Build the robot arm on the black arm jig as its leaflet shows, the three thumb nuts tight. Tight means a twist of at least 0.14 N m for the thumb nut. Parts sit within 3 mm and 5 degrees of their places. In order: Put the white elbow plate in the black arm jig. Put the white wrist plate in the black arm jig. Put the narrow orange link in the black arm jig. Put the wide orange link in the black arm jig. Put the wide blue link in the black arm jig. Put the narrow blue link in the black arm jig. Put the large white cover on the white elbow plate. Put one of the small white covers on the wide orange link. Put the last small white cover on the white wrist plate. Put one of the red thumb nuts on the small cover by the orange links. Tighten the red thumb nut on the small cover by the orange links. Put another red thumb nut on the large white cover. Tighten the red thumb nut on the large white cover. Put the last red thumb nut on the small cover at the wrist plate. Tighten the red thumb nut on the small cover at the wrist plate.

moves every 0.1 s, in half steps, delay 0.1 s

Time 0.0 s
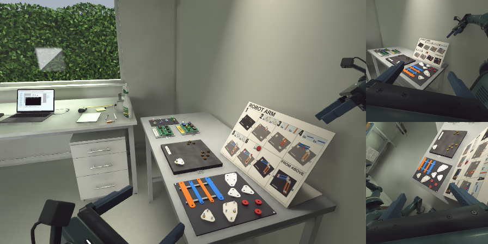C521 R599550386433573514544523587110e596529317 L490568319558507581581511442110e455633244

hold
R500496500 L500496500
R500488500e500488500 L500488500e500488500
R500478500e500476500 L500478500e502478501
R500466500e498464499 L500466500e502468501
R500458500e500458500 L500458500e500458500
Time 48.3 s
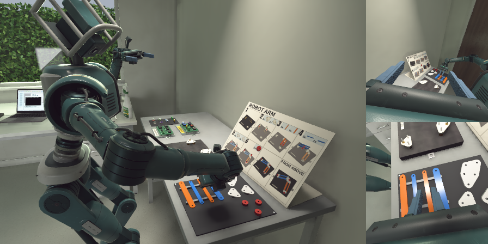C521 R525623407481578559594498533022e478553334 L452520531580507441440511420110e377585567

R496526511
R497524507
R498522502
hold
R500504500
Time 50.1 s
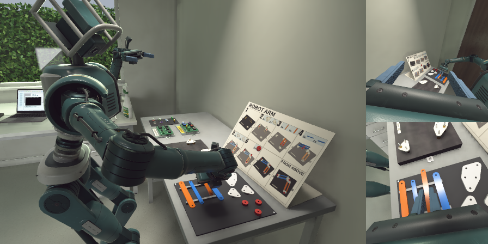C521 R525621411486578561597499525012e477553333 L452520531580507441440511420110e377585567

R492468540500538500500
R491480542500540500500
R493490542500540502500
R493494542500540500500
R491498546500540500500e513486508
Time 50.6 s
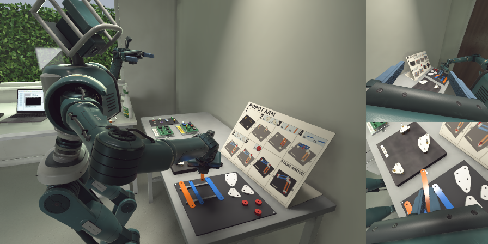C521 R523614420504578562600499494012e473550330 L452520531580507441440511420110e377585567

R490500548500540500500e521488517
R490500548500540500500
R488500549500540500500
R488500549500540500500
R490498548502540500500
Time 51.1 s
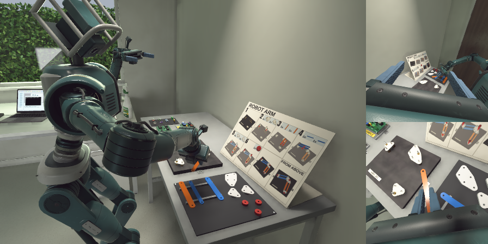C521 R519614433527578556590500457012e479549335 L452520531580507441440511420110e377585567

R491500544502542498500
R490502540500542498500
R491504542502540500500
R491506542502538500500
R488512540500536500500
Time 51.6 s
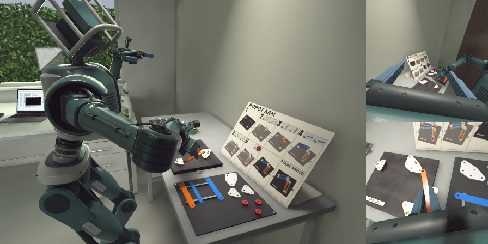C521 R516614444544578545572500431012e489555347 L452519531580507441440511420110e377585567

R488516536500530500500e533524570
R492516526500522498500
R494512515500516498500
hold
hold
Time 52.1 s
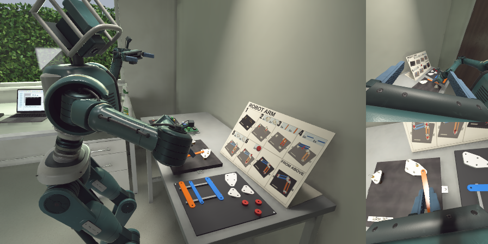C521 R514618453554578532550501413012e497562362 L452520531580507441440511420110e377585567

hold
hold
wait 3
R507504505500500502500
R513508508500502502500
R516510510
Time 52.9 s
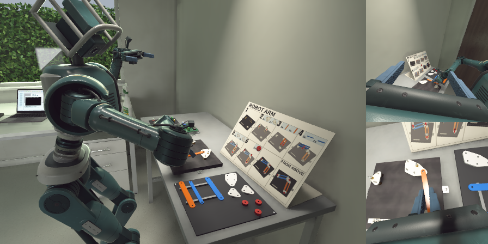C521 R514618454554578531549501413012e497562363 L452520531580507441440511420110e377585567

R511510508
R507510505
R502512502
R500514500
R500514500
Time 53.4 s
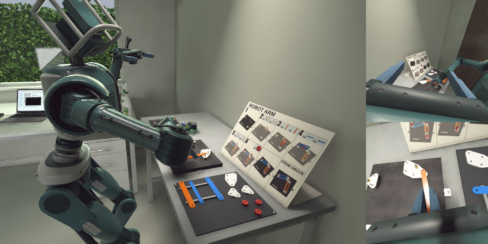C521 R517621455554578531549501413012e497563365 L452520531580507441440511420110e377585567

R500512500
R500512500
R498516500500500502500
R498516500
hold
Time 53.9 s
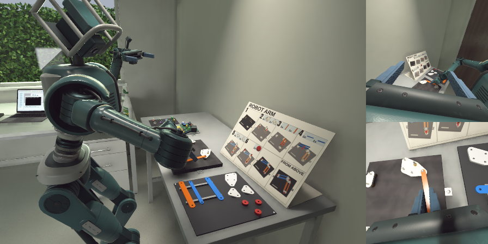C521 R517624455554578531549502413012e497565365 L452520531580507441440511420110e377585567

hold
hold
R498504498498500502515
R498504498498500502508
R500504500
hold
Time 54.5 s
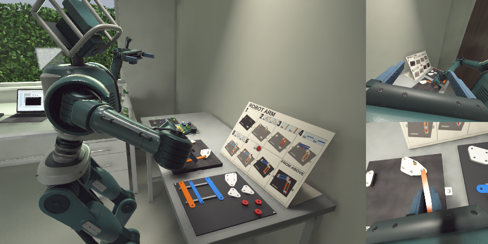C521 R516625455554578531549502413021e497566365 L452520531580507441440511420110e377585567

R500490498
R499474496
R499462492500494500500e501470480
R498458486500482500500
R498462472500470500500
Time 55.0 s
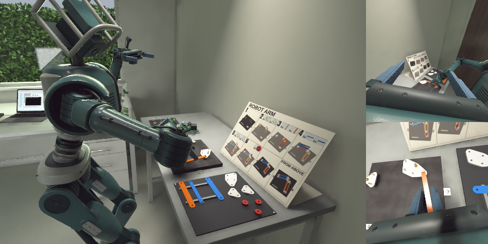C521 R516622455554578532549502413020e497563363 L452520531580507441440511420110e377585567

R495466456500464502500
R494474448500462502510
R492482451500462500500
R490492451500460500500
R491498447500460502500
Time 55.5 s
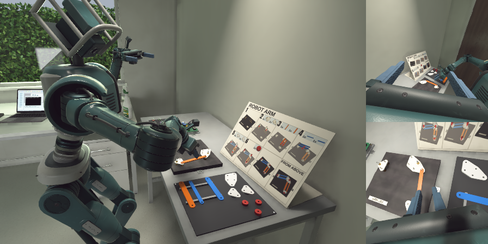C521 R515613444541578547574501433030e488554344 L452519531580507441440511420110e377585567

R491500443500460502500
R490502441498460500500
R490500441500460500500
R490500439500460500500
R488500439500460500500
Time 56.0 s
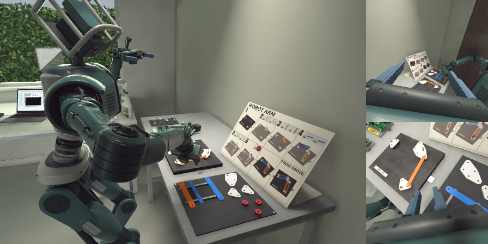C521 R513612430525578557592501460030e473549330 L452520531580507441440511420110e377585567

R488502439500460500500
R489504441500460500500
R489504445500458500500
R489510447500458500500
R489518447500460502500
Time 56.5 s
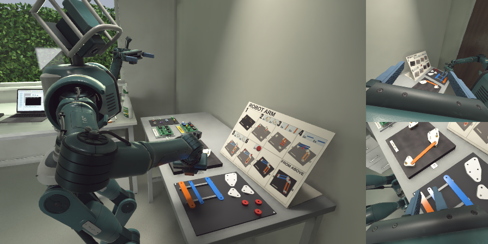C521 R511613413502578562600500497030e463549323 L452520531580507441440511420110e377585567

R490524449500464500500
R491528457500466500500
R493528469500472500500
R497524480500480500500
R498516488498488500500
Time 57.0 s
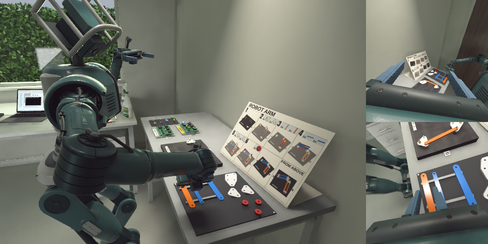C521 R508619401483578560596500528030e463550323 L452520531580507441440511420110e377585567

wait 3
R500500500
hold
hold
R497510509500500498500
R496522515500502498500
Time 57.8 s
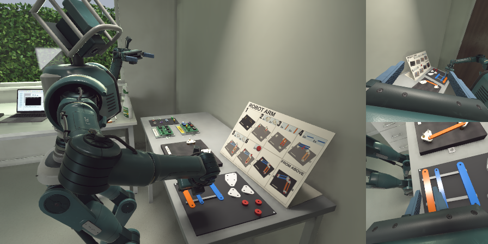C521 R508621400480579558594500533030e464550324 L452520531580507441440511420110e377585567

R497530517e515500508
R498528512500500498500e518496509
R499524508e509502507
R498522502e505508503
R498514500e505506503
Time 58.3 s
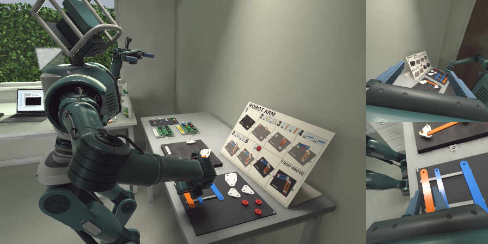C521 R507627403481579558594498533030e467551326 L452520531580507441440511420110e377585567

Re502500502
hold
hold
R500502500500500500470
hold
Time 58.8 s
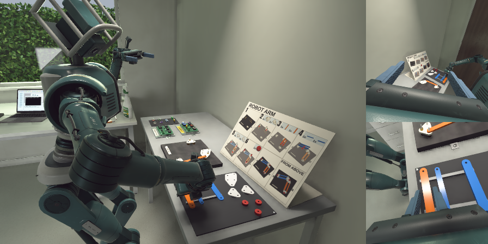C521 R507629403481579558594498533030e468551326 L452520531580507441440511420110e377585567

R500500500
hold
hold
hold
R500482500
R501464504500504500500
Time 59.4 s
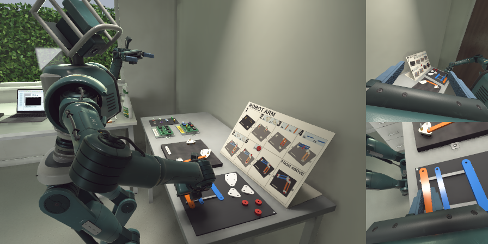C521 R507629403481579558594498533019e468551326 L452520531580507441440511420110e377585567

R502454514500512500500
R504454524500522500500
R506454536500532500500
R506458548502536500500
R507468554502538500500
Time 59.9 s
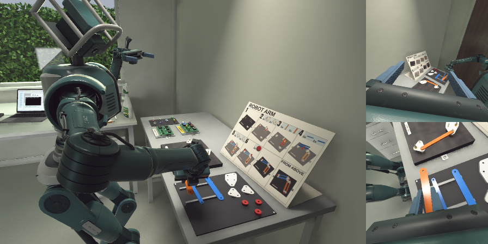C521 R508618408490579560598499519019e464549324 L452520531580507441440511420110e377585567

R507482554500540500500
R507492554500540500500
R505498556500540500500
R505498558500540500500e540494524
R506498562500540500500
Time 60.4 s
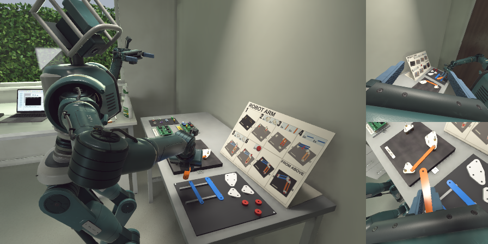C521 R509614423513579560598499480019e467549326 L452520531580507441440511420110e377585567

R506498562500540500500
R506500562500540500500
R506500562502542500500
R506500562502542500500
R505500558500540498500
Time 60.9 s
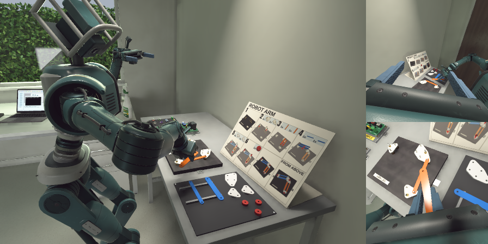C521 R510614440532579552585500447019e482550337 L452520531580507441440511420110e377585567

R505500556500540498500
R505502554502540500500e552520583
R504506552502540500500
R504512550500536500500
R501518544500530500500
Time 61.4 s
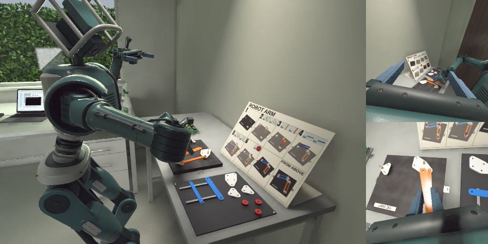C521 R511615454548579538561501421019e496556358 L452520531580507441440511420110e377585567

R499518535500522500500
R499512520502514498500
R500506510502508500500
hold
hold
